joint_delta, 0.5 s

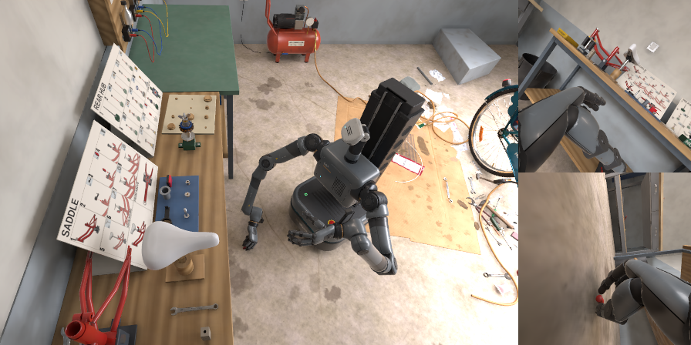R joints 49 37 -104 53 -108 -30 143, 588 -112 17, 71 3 -70, 20 95 23, 7, tips 15 30 124, 25 63 125, 6 44 75, -13 40 66. L joints 31 59 16 116 -104 57 -95, 549 169 742, 39 -91 -16, -92 -38 -9, 96, tips 17 13 122, 29 -106 123, 6 -107 125, -18 -107 121. Torso joints 40. Base. Camera 1032 486 1754, -38 -47 -79, -83 56 7

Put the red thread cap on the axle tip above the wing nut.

R499497499496499500503493t502508500i500490500m500500500r500500500 L501500499499500500500500 B500500500
